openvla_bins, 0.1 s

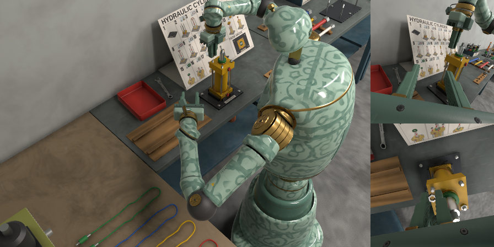R 120 -305 1684, 3 68 73, 73 -51 45, 12. L 19 -110 1516, 5 -71 70, 100 1 -6, 44. Base. Camera 1271, -4 -68 -73

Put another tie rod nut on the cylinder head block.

128 128 128 128 128 128 0 128 128 128 128 128 128 102 128 128 128
